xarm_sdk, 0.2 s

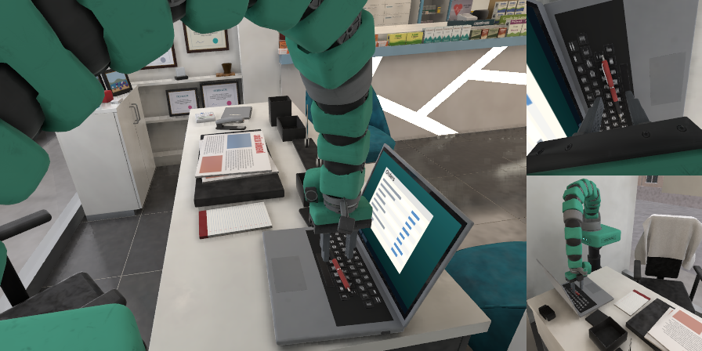R 443 407 57, 0 1 -100, -100 3 0, 40. Camera 236 -96 521, 11 88 -46, 99 -15 -5
arm.set_servo_cartesian([442.6, 406.9, 56.7, 179.9, 0.4, -91.7])
arm.set_gripper_position(309)

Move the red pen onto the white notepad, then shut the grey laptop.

arm.set_servo_cartesian([444.1, 406.4, 38.6, 179.9, 0.4, -91.1])
